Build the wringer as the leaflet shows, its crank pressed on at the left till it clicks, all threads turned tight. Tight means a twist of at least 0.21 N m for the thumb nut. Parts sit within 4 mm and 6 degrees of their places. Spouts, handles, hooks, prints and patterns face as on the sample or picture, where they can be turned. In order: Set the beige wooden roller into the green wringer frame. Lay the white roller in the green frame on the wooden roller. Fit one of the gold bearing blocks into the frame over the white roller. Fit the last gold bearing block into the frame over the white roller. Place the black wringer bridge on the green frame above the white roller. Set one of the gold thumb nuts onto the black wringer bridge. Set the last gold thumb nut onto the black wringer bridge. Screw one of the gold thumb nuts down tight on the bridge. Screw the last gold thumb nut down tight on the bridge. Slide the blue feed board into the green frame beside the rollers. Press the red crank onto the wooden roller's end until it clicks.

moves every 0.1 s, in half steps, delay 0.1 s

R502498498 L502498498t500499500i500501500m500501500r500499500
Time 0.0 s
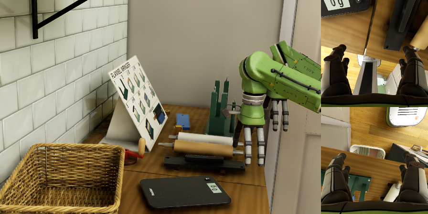C516 R607617629500600500506500400126t518426647i518574647m482574647r482426647e667579587 L566617546500600500494500600126t518574647i518426647m482426647r482574647e632569509

R496498504t500506500i500494500m500494500r500506500 Lt500494500i500506500m500506500r500494500
R485498515t500512500i500489500m500489500r500511500 Lt500488500i500512500m500512500r500488500
R472498532t500511500i500489500m500489500r500511500 Lt500489500i500512500m500512500r500488500
R457498547t500509499i500489499m500489499r500510499 Lt500491500i500511500m500511500r500489500
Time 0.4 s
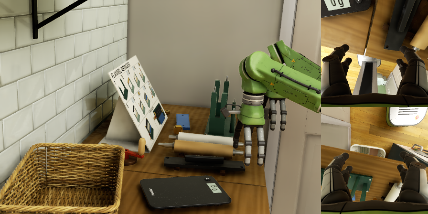C516 R605617631500600499506499400114t518435647i518565647m482565647r482435647e665579588 L566617546500600500494500600114t518565647i518435647m482435647r482565647e632569509

R451498551t500506500i500489500m500489500r500511500 Lt500494500i500511500m500511500r500489500
R453498547t500505500i500489500m500489500r500511500e449490540 Lt500495500i500511500m500511500r500489500
R462498531t500505500i500488500m500488500r500512500e460488529 Lt500495500i500511500m500511500r500489500
R474498508502502500500t500507500i500489500m500489500r500511500e475492514 Lt500493500i500511500m500511500r500489500
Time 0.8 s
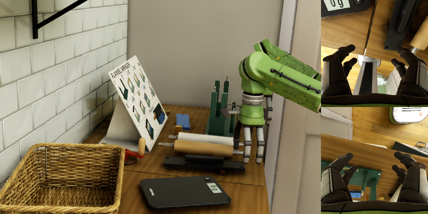C516 R595618642501600499506499400093t518443647i518552647m482552647r482448647e654578596 L566617546500600500494500600092t518556647i518448647m482448647r482552647e632569509

R482500477500502498500t500508500i500489500m500489500r500511500e484498499 Lt500492500i500511500m500511500r500489500
R482500447500504496500t500509500i500490500m500490500r500510500e491498487 Lt500491500i500510500m500510500r500490500e498500500
R475500422500506494500t500509500i500495500m500495500r500505500 Lt500491500i500505500m500505500r500495500
R463498404497508490500t500509500i500496500m500496500r500504500 Lt500491500i500504500m500504500r500496500
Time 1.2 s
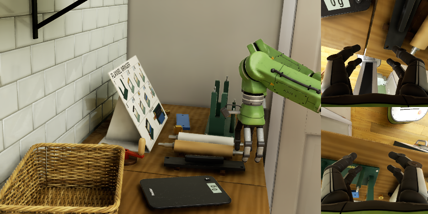C516 R590618635504600499504499400070t518453647i518539647m482539647r482460647e651576597 L566617546500600500494500600070t518546647i518461647m482461647r482539647e632569509

R451496395497510490500t500508500 Lt500492500
R439494396497512492500t500504499i500488498m500488498r500512498 Lt500496499i500512498m500512498r500488498
R429492401500512496500t500520495i500467490m500467490r500534490 Lt500480495i500533490m500533490r500467490
R421490405500512498500t500505499i500494499m500494499r500506499 Lt500493499i500507499m500507499r500493499
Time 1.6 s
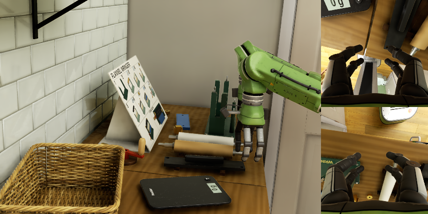C516 R578618614510599497496498400053t518462646i518532646m482532646r482468646e645574592 L566617546500600500494500600053t518537646i518469646m482469646r482531646e632569509

R418488411500512502500t500498501i500511502m500511502r500489502 Lt500503501i500489502m500489502r500511502
R412488418500512506500
R409488424503512510500 Lt500506501
R405490430503510512500
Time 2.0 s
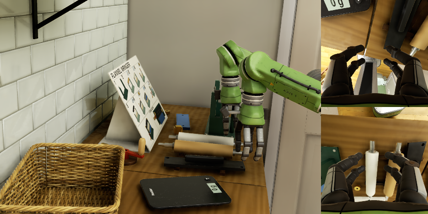C516 R560616597510600498487499401053t518465646i518534646m482534646r482466646e630573588 L566617546500600500494500600053t518536647i518466646m482466646r482534646e632569509

R412494442503508512500t500499500
R425498455501508512500
R446504470501506512500
R469508484
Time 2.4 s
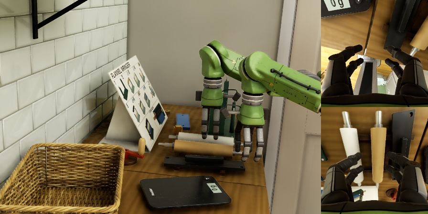C516 R542616586503600499481500402056t518464646i518536646m482536646r482464646e616573583 L566617546500600500494500600056t518536647i518464647m482464647r482536647e632569509

R487508493
R496504498500500504500
hold
hold
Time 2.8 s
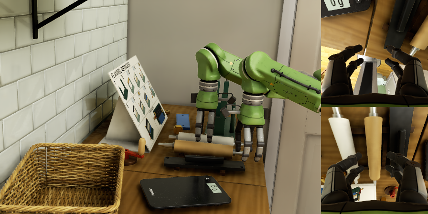C516 R539618584500600500481500402056t518464646i518536646m482536646r482464646e613574582 L566617546500600500494500600056t518536647i518464647m482464647r482536647e632569509

hold
hold
L504498498
R506496498 L506498496
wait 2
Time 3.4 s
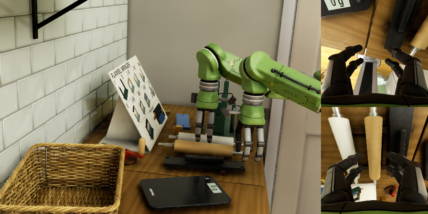C516 R539617584500600500481500402056t518464646i518536646m482536646r482464646e614575582 L566617546500600500494500600056t518536647i518464647m482464647r482536647e633569509

hold
R504500498
R504512500
R502526500
R502540500500502500500
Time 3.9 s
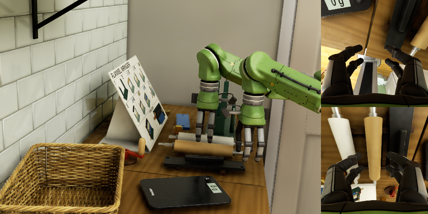C516 R539618584500600500481500402056t518464646i518536646m482536646r482464646e614575582 L566617546500600500494500600056t518536647i518464647m482464647r482536647e633569509

R502544498
R504536498
R504524498
R504512498
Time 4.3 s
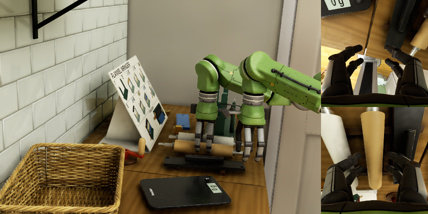C516 R539627584500600500480500402056t518464646i518536646m482536646r482464646e615579582 L566617546500600500494500600056t518536647i518464647m482464647r482536647e633569509

hold
R502498498
hold
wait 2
Rt500505500i500495500m500495500r500506500 L513498487
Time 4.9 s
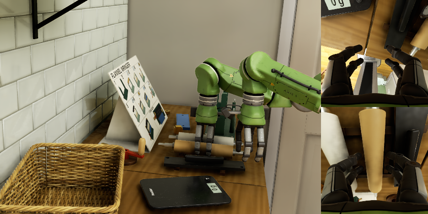C516 R539629584500600500480500402056t518464646i518536646m482536646r482464646e615580582 L566617546500600500494500600056t518536647i518464647m482464647r482536647e633569509

Rt500511500i500489500m500489500r500511500 L528496474
R504498498t500512500i500488500m500488500r500512500 L547498455
R504498498t500503499i500495499m500495499r500505499 L562498440
Rt500511497i500484495m500483495r500517495 L568500433
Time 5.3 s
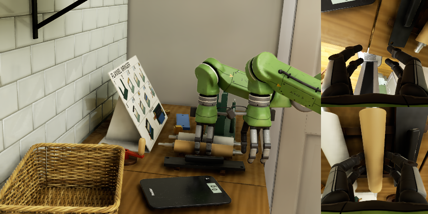C516 R539629584500600500480500402041t518472647i518529647m482529647r482472647e615580582 L571617541500600500494500600056t518536647i518464647m482464647r482536647e638572505

Rt500522492i500469488m500469488r500531488 L562500436
Rt500528489i500462482m500461482r500539482 L549500453
R502494500i500463483 L532500468
R502482500m500463483 L515500485
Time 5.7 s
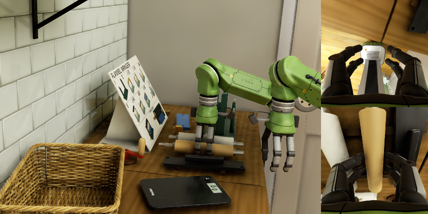C516 R539629584500600500480500402037t518473646i518526646m482527646r482473646e615580582 L583617528499600501494499600056t518536647i518464647m482464647r482536647e651575496

R502464498500496500500
R501440488500476500500
R503420478500452500500 L504498498
R503410462502428500500
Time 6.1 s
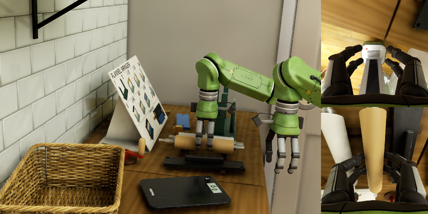C516 R539623584500600500487500401037t518473646i518526646m482527646r482473646e615577582 L584617527500600500494500600056t518536647i518464647m482464647r482536647e652575495

R506412447502410500500
R506418441500400500500
R504424444500398500500
R504428446500398500500
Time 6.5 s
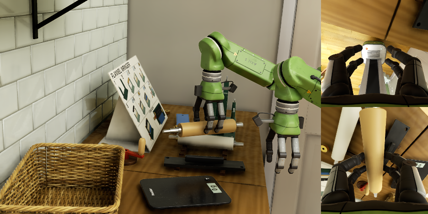C516 R539606574500600500545500411037t518473646i518526646m482527646r482473646e613566578 L585617527500600500494500600056t518536647i518464647m482464647r482536647e652575495

R504430446500400500500
R504428446500400500500
R506428447500400500500
R506424447500400500500
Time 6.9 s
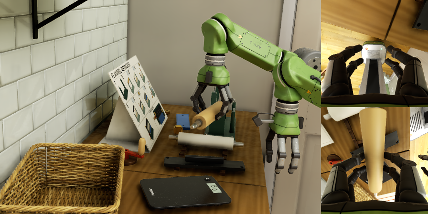C516 R539592563500600500593500464037t518473646i518526646m482527646r482473646e613553572 L585617527500600500494500600056t518536647i518464647m482464647r482536647e652575495

R506422447500402500500
R505422454500416500500e488436477
R505430458500430500500e484454477
R504446470500452500500e489466483 Le498500500
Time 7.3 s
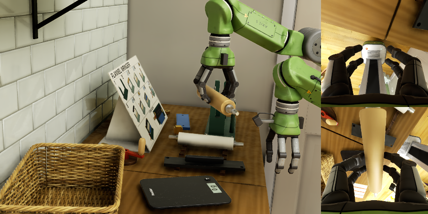C516 R540577553500600500595500531037t518473646i518526646m482527646r482473646e612537567 L585617526500600500494500600056t518536647i518464647m482464647r482536647e652575495

R505464480500470500500
R503480492
hold
R504496502500500500500
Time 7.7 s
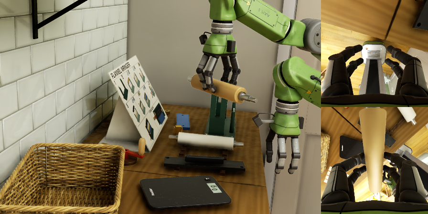C516 R540569548500600500584500554037t518473646i518526646m482527646r482473646e611532565 L585617526500600500494500600056t518536647i518464647m482464647r482536647e652575495

hold
hold
hold
B501499497
B502498489
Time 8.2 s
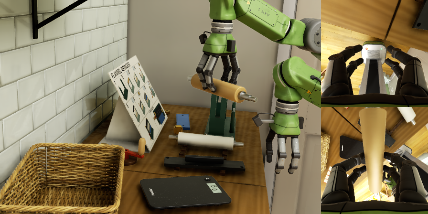C516 R540569548500600500584500554037t518473646i518526646m482527646r482473646e611531565 L585617526500600500494500600056t518536647i518464647m482464647r482536647e652575495

B505495478
B508492465
B511489454
B512487444
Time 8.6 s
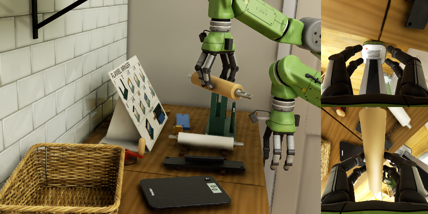C516 R540568558500600501587500549037t518473646i518526646m482527646r482473646e611531572 L583617534500600501500499600056t518536647i518464647m482464647r482536647e648575500

B514485436
B515484429
B516483424
R506496500 B517482420
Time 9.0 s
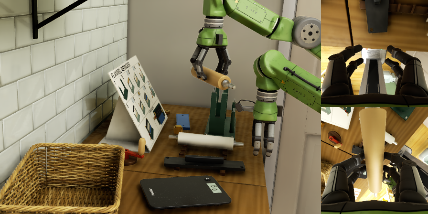C516 R540569593500600500595500532037t518473646i518526646m482527646r482473646e614531593 L579617562500600500518500598056t518536647i518464647m482464647r482536647e637575515

B518481419
B517481420
B516482423
B516483427
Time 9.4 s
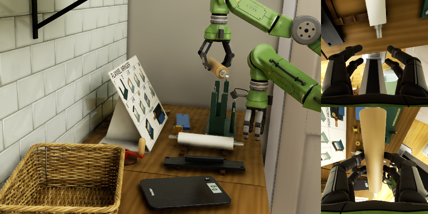C516 R551569636500600500600500509037t518473646i518526646m482527646r482473646e623531618 L581617596500600500540500591056t518536647i518464647m482464647r482536647e628575538

B515485433
L504498496 B513486441
B511489450
B509491460
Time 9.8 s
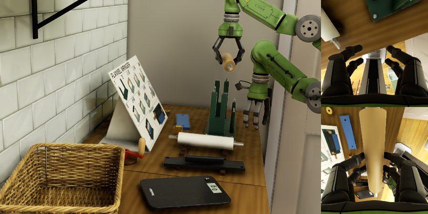C516 R569569670500600500599500489037t518473646i518526646m482527646r482473646e635531638 L590617625500600500558500582056t518536647i518464647m482464647r482536647e624575558

B506494472
B503496485
hold
hold
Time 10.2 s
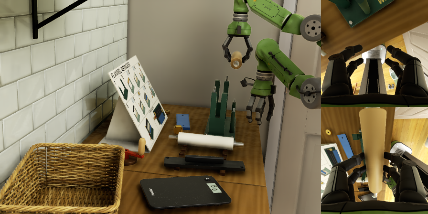C516 R579569684500600500598500481037t518473646i518526646m482527646r482473646e642532646 L596617637500600499565500576056t518536647i518464647m482464647r482536647e623575567

hold
hold
hold
hold
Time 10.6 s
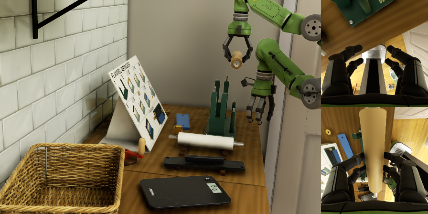C516 R578569682500600500598500481037t518473646i518526646m482527646r482473646e641532646 L596617636500600500565500576056t518536647i518464647m482464647r482536647e623575567

hold
hold
hold
R502508496 L499500482502498502500
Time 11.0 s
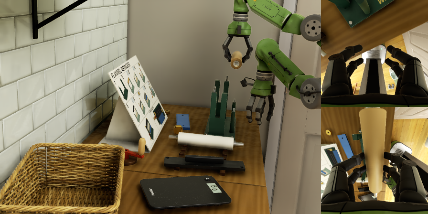C516 R578569683500600500598500481037t518473646i518526646m482527646r482473646e641531646 L596617637500600500565500576056t518536647i518464647m482464647r482536647e623575567

R502524498 L494502466506494504500
R504540498 L486500445509490507500
R504546496 L479494431511486509500
R504538496 L467484426513480509500
